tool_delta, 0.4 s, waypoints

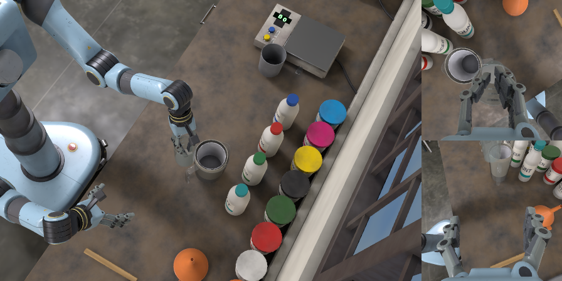R -175 1463 414, 55 67 50, 67 -1 -74, 104. L 26 1471 587, 14 93 -34, -92 0 -39, 14. Camera 1720, 6 92 39, 100 -7 0

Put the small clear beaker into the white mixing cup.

R500500500500500500500 L511431504513504470501
